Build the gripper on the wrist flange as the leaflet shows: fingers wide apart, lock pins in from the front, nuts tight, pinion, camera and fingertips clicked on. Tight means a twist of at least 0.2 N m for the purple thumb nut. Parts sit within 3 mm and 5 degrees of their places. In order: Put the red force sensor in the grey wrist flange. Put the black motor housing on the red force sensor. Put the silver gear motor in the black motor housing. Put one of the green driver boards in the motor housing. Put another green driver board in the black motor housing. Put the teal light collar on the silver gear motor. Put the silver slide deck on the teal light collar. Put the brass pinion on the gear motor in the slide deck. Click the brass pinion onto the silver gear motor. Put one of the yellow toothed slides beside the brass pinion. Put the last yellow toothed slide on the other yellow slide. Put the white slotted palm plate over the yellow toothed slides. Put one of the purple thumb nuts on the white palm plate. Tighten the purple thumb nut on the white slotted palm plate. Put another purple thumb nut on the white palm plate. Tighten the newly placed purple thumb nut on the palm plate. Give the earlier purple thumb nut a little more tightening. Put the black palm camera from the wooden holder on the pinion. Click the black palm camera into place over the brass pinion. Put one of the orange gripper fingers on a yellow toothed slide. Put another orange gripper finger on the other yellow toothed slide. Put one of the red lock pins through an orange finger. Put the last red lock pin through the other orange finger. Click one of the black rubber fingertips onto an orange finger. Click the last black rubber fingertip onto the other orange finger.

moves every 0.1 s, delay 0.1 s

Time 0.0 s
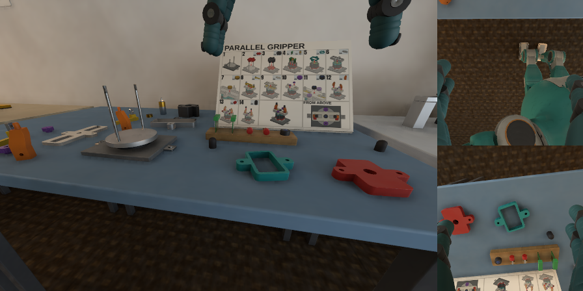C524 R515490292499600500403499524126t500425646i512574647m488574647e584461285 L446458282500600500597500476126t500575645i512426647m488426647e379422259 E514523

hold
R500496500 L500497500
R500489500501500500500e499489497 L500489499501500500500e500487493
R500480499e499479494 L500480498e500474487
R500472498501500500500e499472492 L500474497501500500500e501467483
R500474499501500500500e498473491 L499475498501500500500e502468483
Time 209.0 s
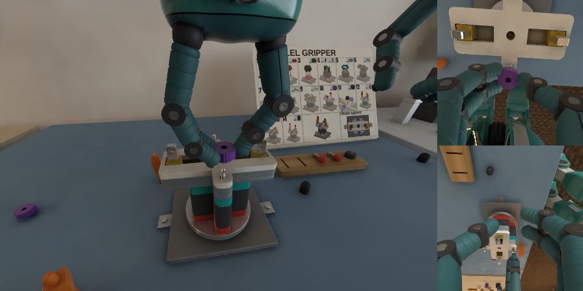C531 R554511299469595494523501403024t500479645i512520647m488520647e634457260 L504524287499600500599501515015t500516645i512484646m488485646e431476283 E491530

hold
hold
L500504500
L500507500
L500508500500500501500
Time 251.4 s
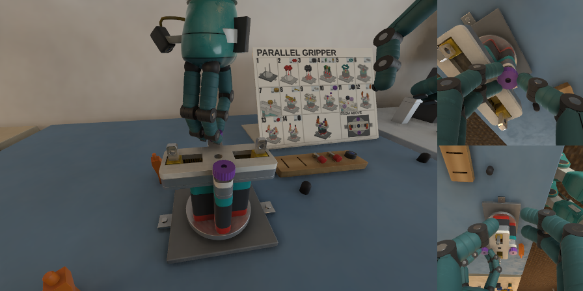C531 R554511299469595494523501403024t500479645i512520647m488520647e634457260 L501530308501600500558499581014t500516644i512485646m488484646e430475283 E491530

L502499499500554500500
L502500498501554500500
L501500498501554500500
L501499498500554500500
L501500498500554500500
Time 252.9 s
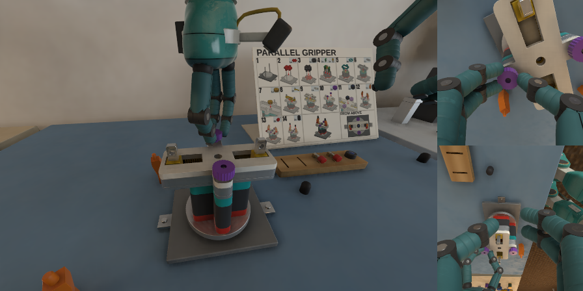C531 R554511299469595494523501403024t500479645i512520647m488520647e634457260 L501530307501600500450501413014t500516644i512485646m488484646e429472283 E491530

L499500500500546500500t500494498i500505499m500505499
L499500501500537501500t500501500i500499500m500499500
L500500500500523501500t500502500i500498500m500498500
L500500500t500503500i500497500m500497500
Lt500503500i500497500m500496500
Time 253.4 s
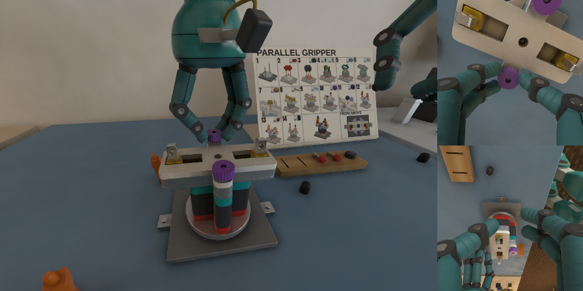C531 R554511299469595494523501403024t500479645i512520647m488520647e634457260 L500530307501600500412501453020t500519645i512482647m488482646e429472283 E491530

hold
Li500497500
Lt500502500i500497500m500498500
L500500500500494500500t500502500
L500500500500486500500t500502500
L500500499500471500500m500499500
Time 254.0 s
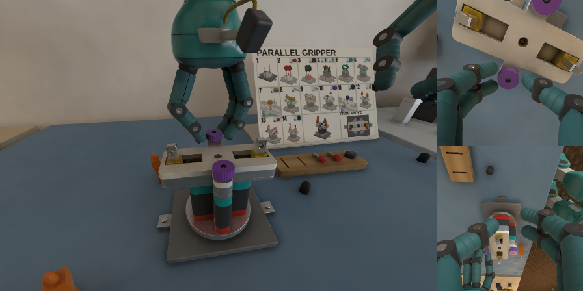C531 R554511299469595494523501403024t500479645i512520647m488520647e634457260 L500530307501600500415501447027t500522645i512478647m488478646e429472283 E491530

L501500499500456499500t500501501
L501500500500448499500
L501500500500446500500
L501500500499446500500
L501500500500446500500
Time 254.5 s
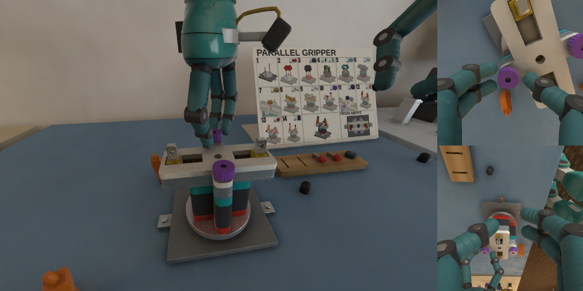C531 R554511299469595494523501403024t500479645i512520647m488520647e634457260 L501530307501600500485500401029t500524646i512478647m488477646e430472283 E491530

L501500500500447500500
L502500500500447499500
L501500500500446499500
L501500500500446500500
L501500501500446500500e502505500
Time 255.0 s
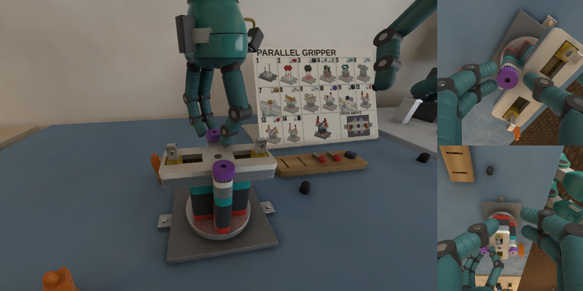C531 R554511299469595494523501403024t500479645i512520647m488520647e634457260 L501530307501600500576499435029t500524646i512477647m488477646e430473283 E491530

L501500501500446500500
L500500501499446500500
L500500502500446499500
L499500501500446499500
L499500501500446500500
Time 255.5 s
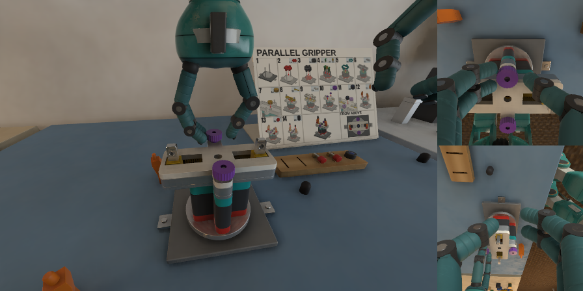C531 R554511299469595494523501403024t500479645i512520647m488520647e634457260 L501530308501600500595499530029t500524646i512477647m488477646e430475283 E491530

L499500501499447500500
L500500501500447500500
L499500501500446500500
L499500500500446500500
L498500500499446500500
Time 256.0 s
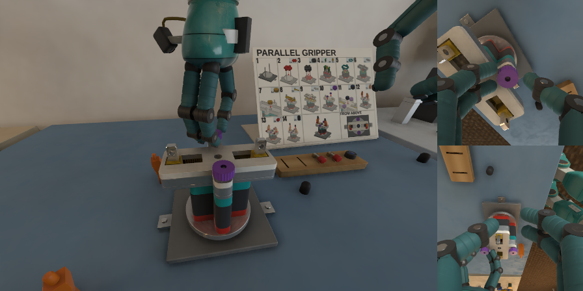C531 R554511299469595494523501403024t500479645i512520647m488520647e634457260 L501530308501600500525499597029t500524646i512477647m488477646e430476283 E491530

L499500500499446500500
L499500500500446500500
L499500500500447500500t500497500i500503500m500502500
L499500499500454500500t500494500i500505500m500505500
L499500499500463500500i500505500
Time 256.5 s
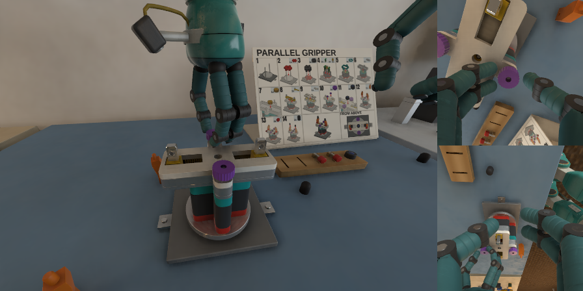C531 R554511299469595494523501403024t500479645i512520647m488520647e634457260 L500530308501600500433501574027t500522646i512479647m488478646e430477283 E491530

L500500500500477500500t500494500i500505500m500505500
Li500505500m500505500
L500500500500505500500t500497498i500502499m500501499
L500500500500515500500t500491496i500507497m500505498
L501500500500529500500t500486494i500510496m500508497
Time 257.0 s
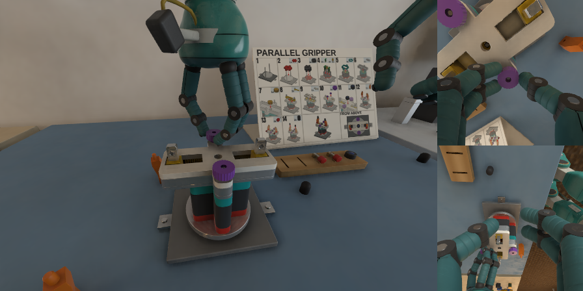C531 R554511299469595494523501403024t500479645i512520647m488520647e634457260 L500530308501600500419501558018t500518646i512483647m488483646e430477283 E491530

L501500500500544500500t500489496i500508497m500507498
L501500500500552500500t500489495
L502500500500554500500t500487495i500509497m500508497
L502500500501554500500t500486494i500510497m500509497
L502500500501554500500t500484493i500511496m500510496
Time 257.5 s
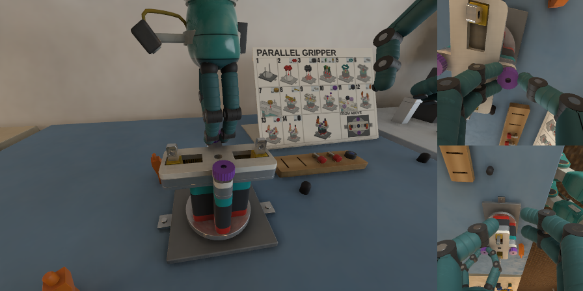C531 R554511299469595494523501403024t500479645i512520647m488520647e634457260 L501530308501600500491500600015t500516645i512484646m488484646e430476283 E491530

L502500499500554500500
L502500499500554500500
L501499499500554500500
L501499499500554500500
L501500498501554500500
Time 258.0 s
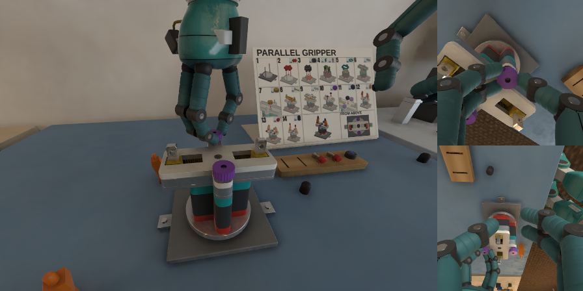C531 R554511299469595494523501403024t500479645i512520647m488520647e634457260 L501530308501600500580499560015t500516645i512484646m488484646e431474283 E491530

L501500498501554500500
L500500498500554500500
L500500498500554500500
L500500499500554500500
L500500499500554500500
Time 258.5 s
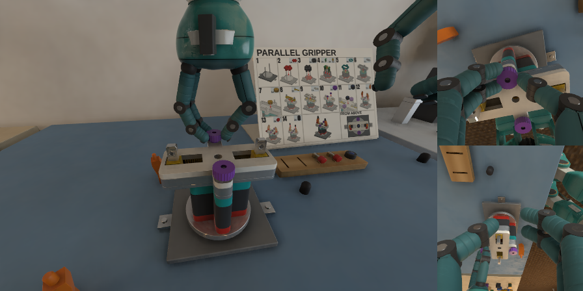C531 R554511299469595494523501403024t500479645i512520647m488520647e634457260 L501530307501600500593499464015t500516645i512484646m488484646e430473283 E491530

L499500499501554500500
L499500499501553500500
L499500499500554501500
L499500500500554501500i500512495m500511496
L499500500500554500500
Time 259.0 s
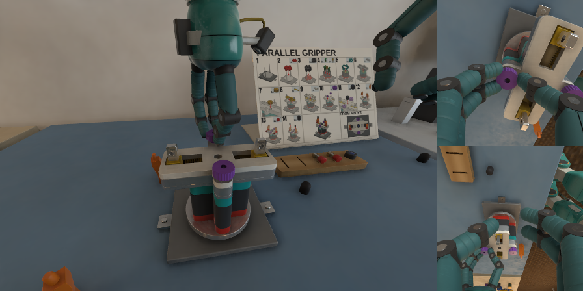C531 R554511299469595494523501403024t500479645i512520647m488520647e634457260 L501530307501600500519500402015t500516645i512484646m488483646e430472283 E491530

L499499500500554500500t500487495i500511496
L499500501500554500500t500489496i500509497m500508497
L499500501500553500500t500490496i500508497
L499500501500546500500t500495498i500503499m500503499
L500500501500537500500t500500499i500499500m500499500
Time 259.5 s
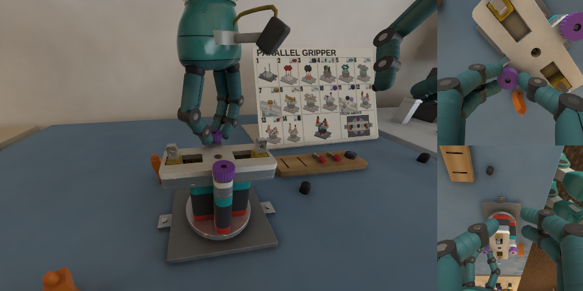C531 R554511299469595494523501403024t500479645i512520647m488520647e634457260 L500530307501600500428501431015t500516645i512484646m488483646e429472283 E491530

L500500500500523500500t500501500i500498500m500498500
L500500500t500502500i500497500m500497500
Lt500503500i500496500m500496500
Lt500503500m500496500
Lt500503500m500498500
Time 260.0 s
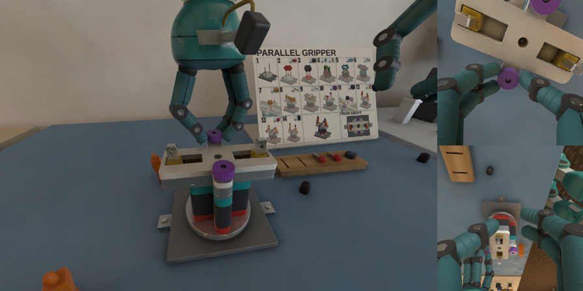C531 R554511299469595494523501403024t500479645i512520647m488520647e634457260 L500530307501600500412501453023t500520645i512480646m488480646e429472283 E491530

Lt500503500i500498500
L500500500500494500500m500499500
L500500500500486500500
L500500499500471500500t500501500
L501500499500456500500
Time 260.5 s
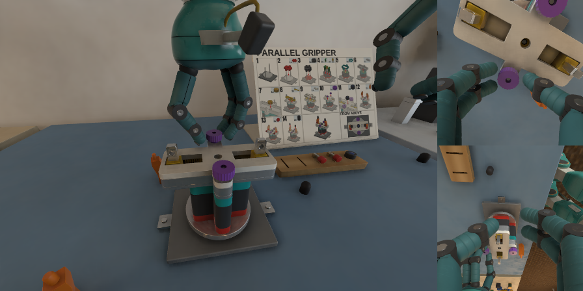C531 R554511299469595494523501403024t500479645i512520647m488520647e634457260 L500530307501600500420501440028t500523645i512478646m488477646e429472283 E491530

L501500499500448500500i500499500
L501500500500447500500
L501500500500447500500
L501500500499446499500
L501500500500446499500
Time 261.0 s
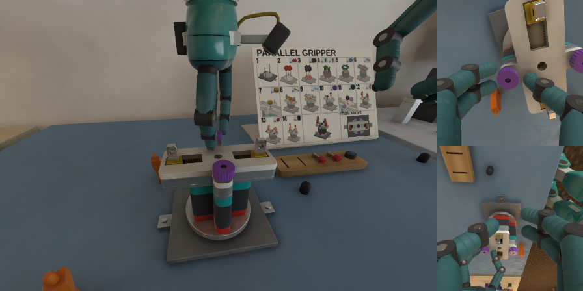C531 R554511299469595494523501403024t500479645i512520647m488520647e634457260 L501530307501600500504500400029t500524645i512477646m488477646e430472283 E491530

L501500500500446500500e501505500
L501500500500446500500
L501500501500446500500
L501500501500447500500
L501500501500446499500
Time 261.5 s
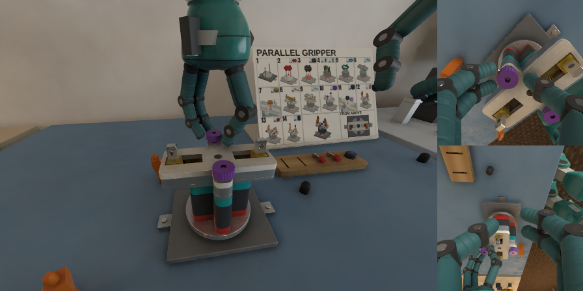C531 R554511299469595494523501403024t500479645i512520647m488520647e634457260 L501530307501600500587499451029t500524645i512477646m488477646e430474283 E491530

L500500501500446499500
L500500501499446500500
L500500501499446500500
L500500501500446500500
L499500501500447500500
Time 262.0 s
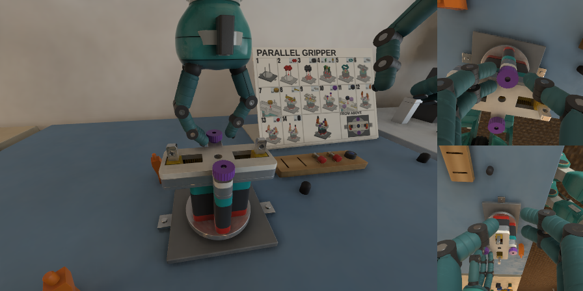C531 R554511299469595494523501403024t500479645i512520647m488520647e634457260 L501530308501600500587499548029t500524645i512477646m488477646e431475283 E491530

L499500501500447499500
L499500501500446500500
L499500501500446500500
L499500500500446500500
L498500500499446500500
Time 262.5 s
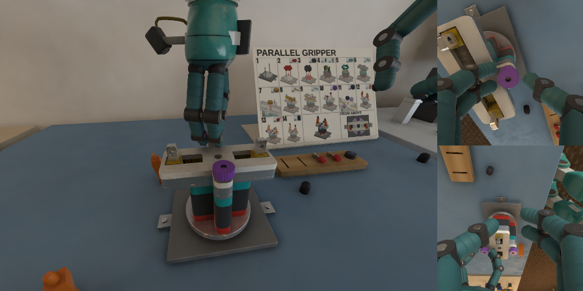C531 R554511299469595494523501403024t500479645i512520647m488520647e634457260 L501530308501600500506499600029t500524645i512477646m488477646e430476283 E491530

L498500500499446500500
L499500499500447500500t500498500i500502500m500501500
L500500499500454500500t500495500i500504500m500509500
L500500500500463499500i500504500
L500500500500477499500t500496500i500504500m500504500
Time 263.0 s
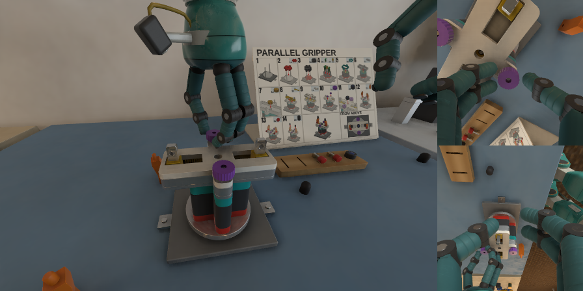C531 R554511299469595494523501403024t500479645i512520647m488520647e634457260 L500530308501600500423501564023t500521645i512479646m488481646e430478283 E491530

Lt500496500i500504500m500499500
L500500500500505501500t500501500i500504500
L500500500500514501500t500499500i500501500m500500501
L500500500500529500500t500492497i500505498m500507498
L500500501500544500500t500483493i500511495m500513495
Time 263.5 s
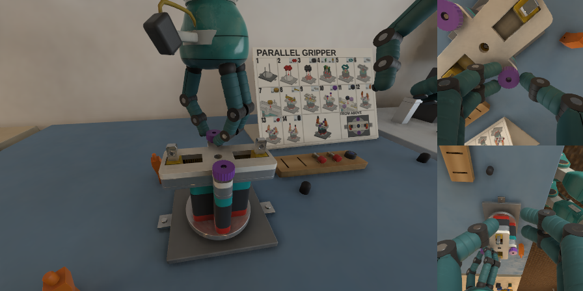C531 R554511299469595494523501403024t500479645i512520647m488520647e634457260 L500530308501600500424501565019t500519646i512483647m488482647e430477283 E491530

L501500501500552500500t500486494i500510496m500511496
L502500500500554500500t500486494i500510496m500511496
L501499500501554500500t500485494i500511496m500512496
L501499500501554500500t500483493i500513496m500513495
L502500500500554500500t500481491i500514494m500515494
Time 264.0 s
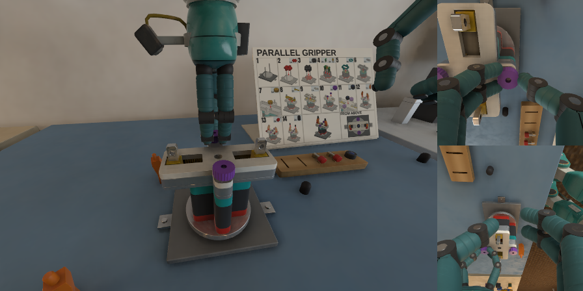C531 R554511299469595494523501403024t500479645i512520647m488520647e634457260 L501530308501600500511500599015t500516645i512484646m488484646e430476283 E491530

L502500499500554500500t500482492i500514495
L501499499501554500500m500514495
L501499499501554500500t500484493i500513495
L501500499500554500500
L501500499500554500500
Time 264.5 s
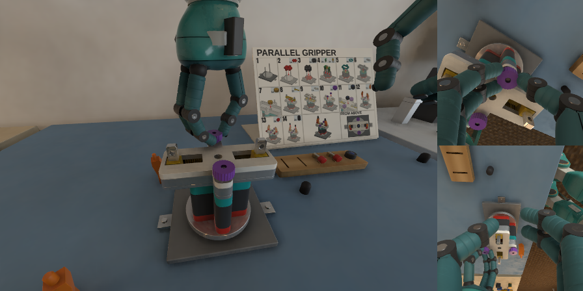C531 R554511299469595494523501403024t500479645i512520647m488520647e634457260 L501530308501600500590499543014t500516645i512484646m488484646e430474283 E491530

L501500499501554500500
L500500498501554500500
L500499498500554500500
L500500499500554501500
L500500499500554500500
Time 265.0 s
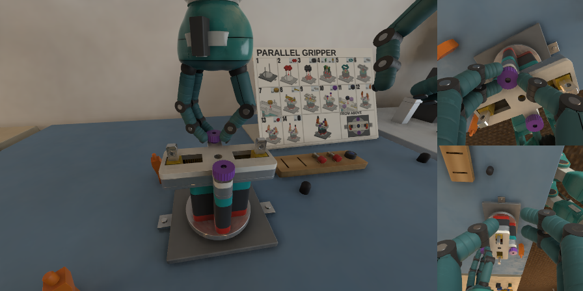C531 R554511299469595494523501403024t500479645i512520647m488520647e634457260 L501530307501600500584499446014t500516645i512484646m488484646e430473283 E491530

L500500499500554500500
L499500499500554500500
L499500499500554500500
L499500500500554500500
L499500500500554500500
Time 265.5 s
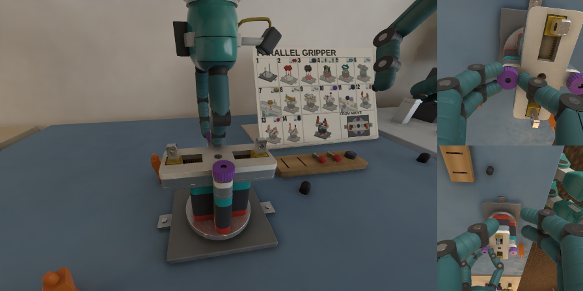C531 R554511299469595494523501403024t500479645i512520647m488520647e634457260 L501530307501600500498500400014t500516645i512484646m488484646e430473283 E491530

L499500500501553500500
L499500500501553500500t500487495i500510497m500511496
L500500500500547501500t500495498i500504499m500505499
L500500501500537501500t500501500i500499500m500499500
L500500500500522500500t500502500i500498500m500498500
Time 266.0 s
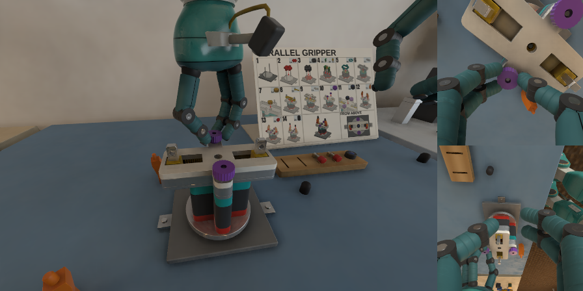C531 R554511299469595494523501403024t500479645i512520647m488520647e634457260 L500530307501600500419501442016t500517645i512484646m488484646e429472283 E491530

L500500500500509500500t500502500i500497500m500497500
Lt500503500i500496500m500496500
Lt500503500i500497500
Lt500503500m500497500
Li500499500
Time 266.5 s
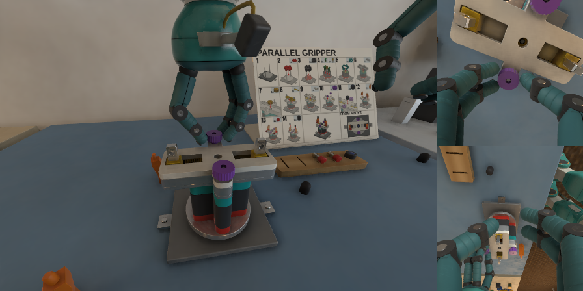C531 R554511299469595494523501403024t500479645i512520647m488520647e634457260 L500530307501600500411501454025t500521645i512479646m488479647e429472283 E491530

L500500500500497500500t500502500i500499500
L500500500500490500500i500498500m500499500
L500500500500480500500t500502500
L500500499500465500500
L501500499500454499500
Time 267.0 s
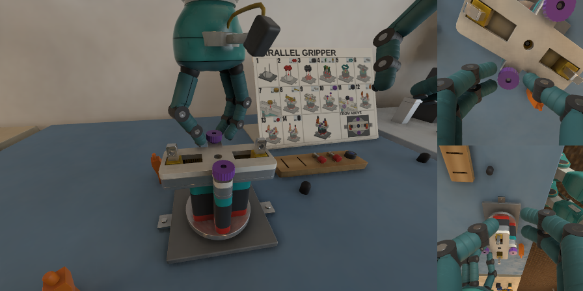C531 R554511299469595494523501403024t500479645i512520647m488520647e634457260 L500530307501600500424501435029t500524645i512477646m488477647e429472283 E491530

L501500499499450499500
L501500500499449500500
L501500500500448500500
L501500500500448500500
L501500500500449500500
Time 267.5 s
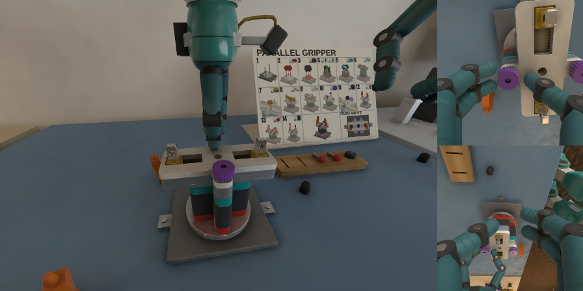C531 R554511299469595494523501403024t500479645i512520647m488520647e634457260 L501530307501600500519500402030t500524645i512477646m488477647e430472283 E491530

L501500500500449500500
L501500501500449499500
L501500501500449499500
L500500501500449500500e501505500
L501500501500449500500
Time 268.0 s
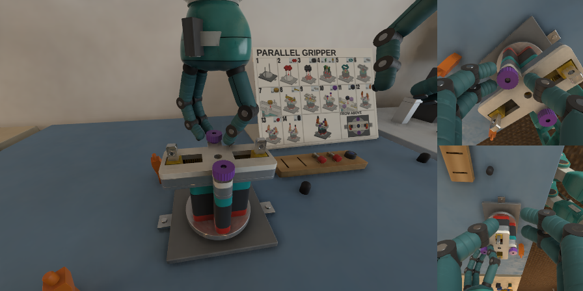C531 R554511299469595494523501403024t500479645i512520647m488520647e634457260 L501530307501600500591499459030t500524645i512477646m488477647e430474283 E491530

L501500501500448500500
L500500501499448500500
L499500501499449499500
L499500501500449500500
L499500501500449500500
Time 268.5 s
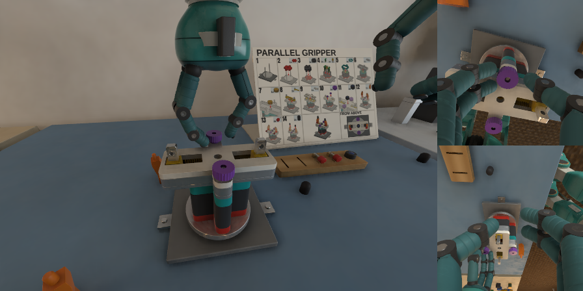C531 R554511299469595494523501403024t500479645i512520647m488520647e634457260 L501530308501600500585499552030t500524645i512477646m488477647e430475283 E491530

L500500501500449500500
L499500501500449500500
L499500500500449500500
L499500500500448500500
L499500500500449500500
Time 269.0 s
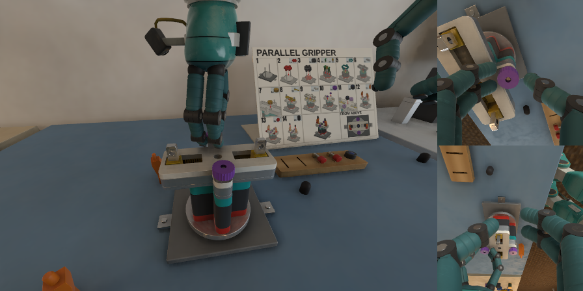C531 R554511299469595494523501403024t500479645i512520647m488520647e634457260 L501530308501600500506500600030t500524645i512477646m488477647e430476283 E491530

L499500500500449499500
L499500500500449499500
L499500500499449500500
L499500499499449500500
L500500499500448500500
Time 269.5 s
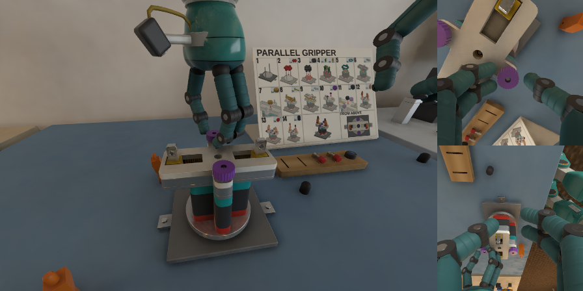C531 R554511299469595494523501403024t500479645i512520647m488520647e634457260 L500530308501600500421501562030t500524645i512477646m488477647e430477283 E491530

L499500499500452500500
L500500499500460500500
L500500499500471500500
L500500499500486500500
hold
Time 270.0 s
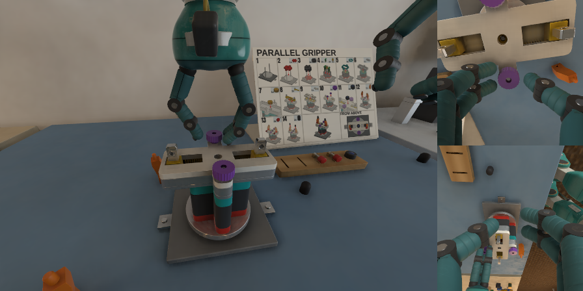C531 R554511299469595494523501403024t500479645i512520647m488520647e634457260 L500530308501600500400501503030t500524645i512477646m488477647e430478283 E491530

hold
Lt500494500i500506500m500507500
Lt500493500m500505500
Lt500492498i500506499m500507498
Lt500497500i500503500m500505500
Lt500501500i500504500m500500501
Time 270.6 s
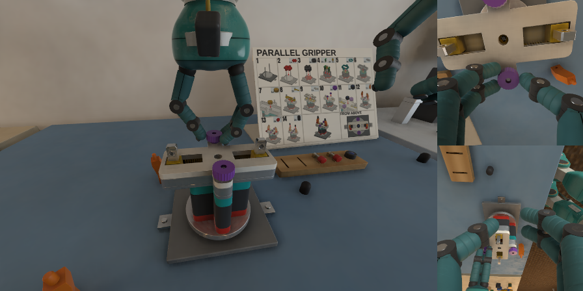C531 R554511299469595494523501403024t500479645i512520647m488520647e634457260 L500530308501600500400501503019t500519645i512483646m488482647e430478283 E491530

Lt500496499i500503499m500503499
Lt500485494i500510496m500511495
Lt500479491i500514494m500516493
L500500500500502500500t500483493i500512496m500513495
L500500501500509500500t500483493i500513496m500514495
L500500501500520500500
L500500501500536500500
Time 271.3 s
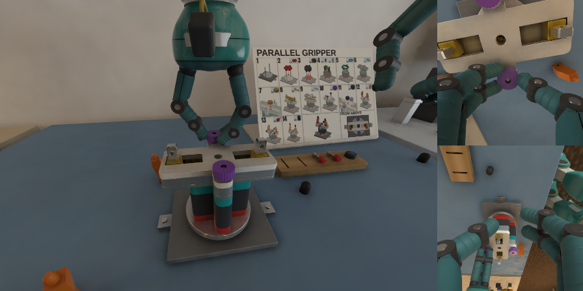C531 R554511299469595494523501403024t500479645i512520647m488520647e634457260 L500530308501600500402501519014t500516644i512485646m488484646e430478283 E491530

L501500501500548500500
L501500501500552500500t500482492i500513495m500515494
L501500501500552500500t500479490i500515494m500517493
L502500501500552500500t500477488i500517492m500519492
L502500501501552500500t500476487i500518492m500520491
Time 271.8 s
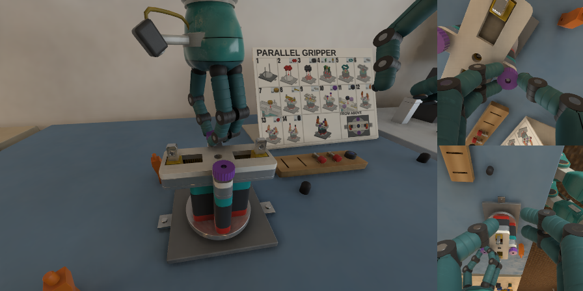C531 R554511299469595494523501403024t500479645i512520647m488520647e634457260 L500530308501600500457501590014t500516644i512485646m488484646e430477283 E491530

L502499500501552500500
L502499500500553500500
L502500500500553500500
L502499499501552500500
L502499499501552500500
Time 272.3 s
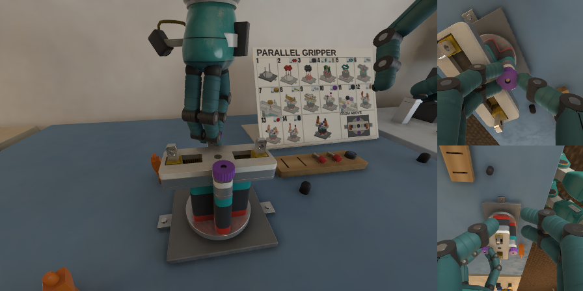C531 R554511299469595494523501403024t500479645i512520647m488520647e634457260 L501530308501600500552499586013t500515644i512485646m488484646e430475283 E491530

L502499499500553500500
L502499498500553500500
L501499498501552500500
L501499498501553500500
L501499498500553500500
